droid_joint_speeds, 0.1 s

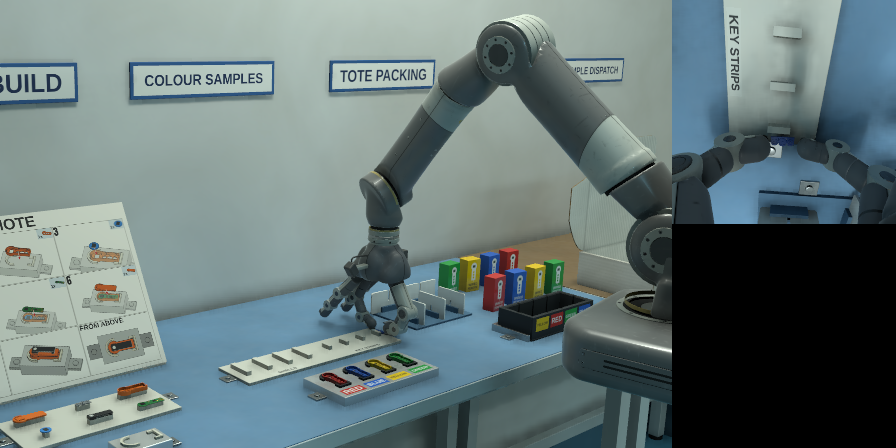R joints -7 39 -14 101 1 48 -18, 613 -35 12, 0 0 -100, 99 -15 0, 25, tips 0 -25 158, 30 125 157, 0 23 160, -30 125 157. Torso joints 700. Camera -378 1419 605, 59 -78 -21, -79 -61 3

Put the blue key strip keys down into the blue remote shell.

[0.01, 0.01, 0.00, 0.00, 0.00, 0.00, -0.01, 0.83, 0.000, 0.000, 0.000, 0.000, 0.000, 0.000, 0.000, 0.000, 0.000, 0.000, 0.000, 0.000, 0.000]
